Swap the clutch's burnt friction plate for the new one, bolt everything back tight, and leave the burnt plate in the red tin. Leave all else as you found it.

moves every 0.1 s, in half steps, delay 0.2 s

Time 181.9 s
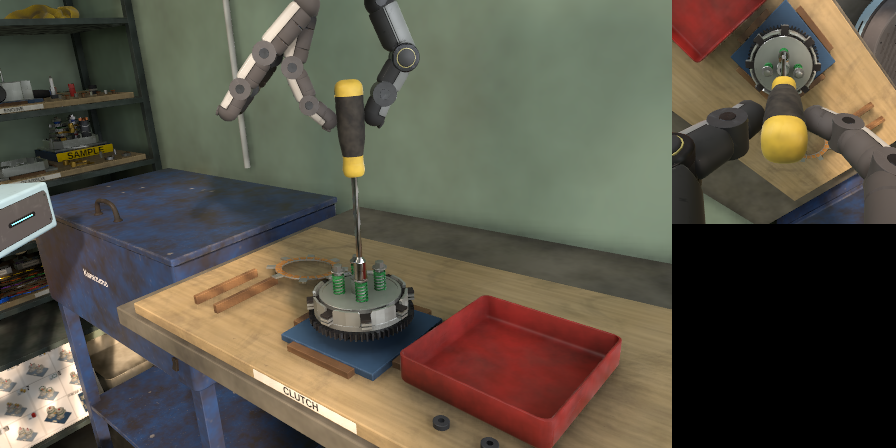C519 R502518394500600500401500483025t500474676i530623658m500523677r470622659e396408414

R500500500500410500500i500492506r500492506
R500498500500408500500t500513496i500492505r500492506
R500500500500408500500i500492505r500492505
R500500500500410500500i500492505r500493505
R499500498500410500500i500492505r500496502
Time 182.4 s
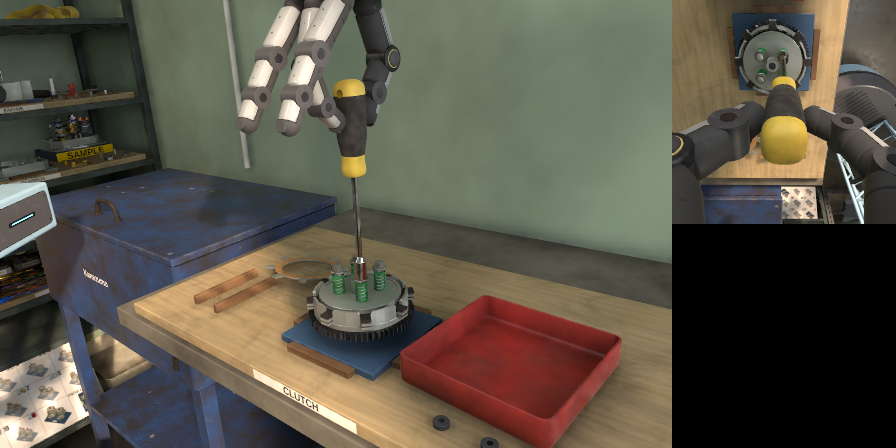C519 R502518394500600500445500416024t500475675i530610668m500522677r470611668e395408409

R500500500500410500500i500492504r500496502
R500500500500410500500i500491504r500499500
R500500500500410500500i500493504r500496502
R500500500500410500500r500496502
R502500499500410500500
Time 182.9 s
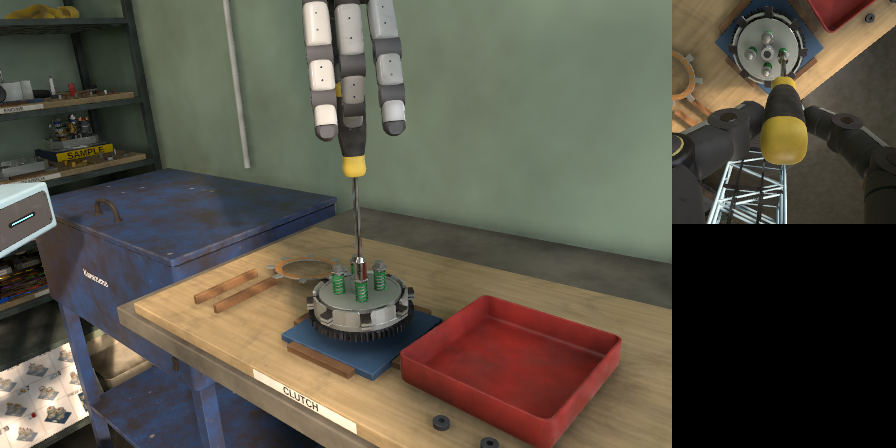C519 R502518394500600500523500403024t500475675i530598674m500522677r470604672e395407405

R500500500500410500500r500496502
R500500500500410500500
R500500500500410500500
R500500500500410500500r500497501
R501500502501410502500
